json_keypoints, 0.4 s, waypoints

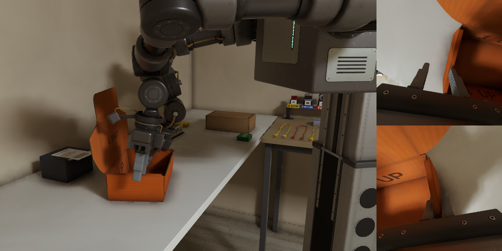R 492 -193 829, 46 -10 -88, -22 -97 0, 10. L 510 54 894, 19 3 -98, -22 -97 -7, 44. Base. Camera 493 782 1191, -14 -96 -23, -99 15 0
{"right": {"points": [436.8, -180.5, 935.0, 495.5, -178.2, 829.3, 488.8, -207.3, 829.1]}, "left": {"points": [487.1, 50.8, 1011.3, 503.1, 23.0, 891.3, 517.5, 85.3, 895.8]}, "base": [0.0, 0.0, 0.000]}

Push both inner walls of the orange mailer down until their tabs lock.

{"right": {"points": [436.4, -178.3, 920.3, 503.1, -160.7, 817.0, 488.3, -222.8, 816.6]}, "left": {"points": [488.7, 51.0, 1004.1, 503.4, 24.7, 883.6, 518.1, 87.0, 888.9]}, "base": [0.2, 0.0, 0.000]}
